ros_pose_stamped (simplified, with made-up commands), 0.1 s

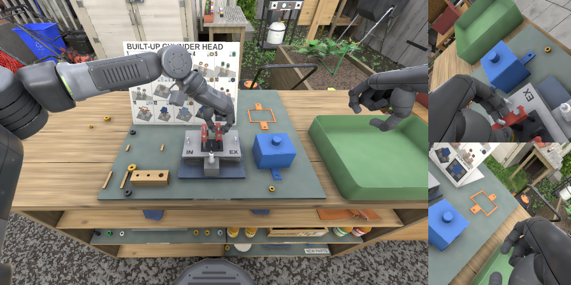R 369 -328 245, 0 -1 -100, 97 26 0, 16, tips 18 25 106, 17 68 108, 6 43 74, -10 40 66, -22 39 59. L 463 -16 131, 3 -1 -100, -1 100 -1, 11, tips 15 -34 124, 24 -60 125, 7 -59 126, -10 -42 56, -22 -42 51. Base. Head 0 45. Camera 72 -3 493, 68 0 -73, 0 -100 0
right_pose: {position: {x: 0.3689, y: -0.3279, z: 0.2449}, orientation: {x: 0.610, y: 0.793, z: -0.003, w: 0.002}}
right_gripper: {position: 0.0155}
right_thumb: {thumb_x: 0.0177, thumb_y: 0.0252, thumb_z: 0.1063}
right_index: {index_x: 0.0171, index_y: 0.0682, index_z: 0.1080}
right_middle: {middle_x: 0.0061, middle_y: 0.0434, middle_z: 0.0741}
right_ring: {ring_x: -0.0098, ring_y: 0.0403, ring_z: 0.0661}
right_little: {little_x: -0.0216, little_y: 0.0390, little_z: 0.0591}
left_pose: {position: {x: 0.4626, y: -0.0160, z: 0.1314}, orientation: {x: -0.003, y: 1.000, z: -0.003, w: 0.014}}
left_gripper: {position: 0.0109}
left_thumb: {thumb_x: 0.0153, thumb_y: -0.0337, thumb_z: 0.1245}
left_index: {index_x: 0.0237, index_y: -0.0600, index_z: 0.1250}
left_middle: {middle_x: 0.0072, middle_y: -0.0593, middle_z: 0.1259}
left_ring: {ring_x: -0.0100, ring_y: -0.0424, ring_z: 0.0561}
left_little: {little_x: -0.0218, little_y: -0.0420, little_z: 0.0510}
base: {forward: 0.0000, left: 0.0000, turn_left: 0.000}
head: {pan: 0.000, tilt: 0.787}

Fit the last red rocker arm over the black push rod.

right_pose: {position: {x: 0.3691, y: -0.3277, z: 0.2449}, orientation: {x: 0.610, y: 0.793, z: -0.003, w: 0.002}}
right_thumb: {thumb_x: 0.0176, thumb_y: 0.0251, thumb_z: 0.1066}
right_index: {index_x: 0.0176, index_y: 0.0684, index_z: 0.1084}
right_middle: {middle_x: 0.0061, middle_y: 0.0435, middle_z: 0.0743}
right_ring: {ring_x: -0.0098, ring_y: 0.0403, ring_z: 0.0659}
right_little: {little_x: -0.0212, little_y: 0.0389, little_z: 0.0585}
left_pose: {position: {x: 0.4629, y: -0.0159, z: 0.1276}, orientation: {x: -0.003, y: 1.000, z: -0.003, w: 0.014}}
left_gripper: {position: 0.0000}
left_thumb: {thumb_x: 0.0170, thumb_y: -0.0518, thumb_z: 0.1185}
left_index: {index_x: 0.0227, index_y: -0.0531, index_z: 0.1225}
left_middle: {middle_x: 0.0062, middle_y: -0.0493, middle_z: 0.1217}
left_ring: {ring_x: -0.0105, ring_y: -0.0419, ring_z: 0.0568}
left_little: {little_x: -0.0214, little_y: -0.0420, little_z: 0.0510}
base: {forward: 0.0001, left: 0.0001, turn_left: 0.000}
